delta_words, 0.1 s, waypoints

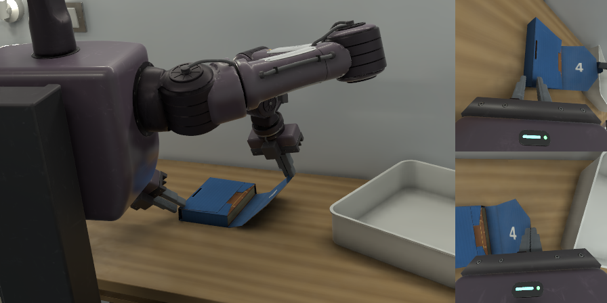R 80 683 1465, 29 93 24, 90 -17 -41, 1. L -190 762 1496, 68 66 32, 73 -59 -34, 22. Base. Camera 802, -3 39 92, 100 9 0

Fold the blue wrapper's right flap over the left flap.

R left 2 down 1 away 2 tipaway 0 open 40 L left 2 down 6 away 1 tipleft 1 close 2 B501500500
